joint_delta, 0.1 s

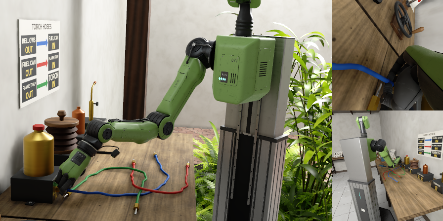R joints 33 3 67 -58 -37, 687 -215 25, 18 -41 -89, 89 45 -3, 0, tips 18 37 105, 18 57 109, 7 45 63, -10 43 55. Torso joints 729. Base. Camera 1416 779 558, -75 -62 -21, -64 76 6

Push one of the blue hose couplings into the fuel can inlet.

R511507487503502500t502514493i503487491m500500500r500499501 B500500500
